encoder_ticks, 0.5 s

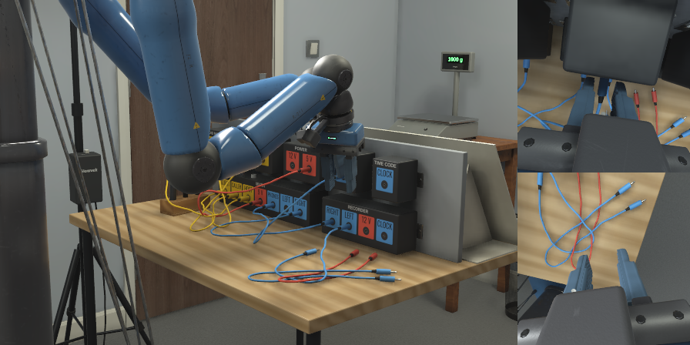R joints 5 2 121 9 -111 -29, 465 -217 212, 22 13 -97, 47 -88 -1, 34. L joints -21 33 69 -8 -84 25, 666 24 181, 34 2 -94, 7 -100 0, 24. Torso joints 741. Base. Camera -462 -1266 500, 56 81 -19, 82 -57 0
2107,2072,3428,2151,788,1716,34,1808,2422,2836,1952,1094,2331,24,741,0,0,2048

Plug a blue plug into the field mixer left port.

2106,2072,3427,2151,788,1716,34,1726,2282,3066,1899,1028,2401,27,741,0,0,2048
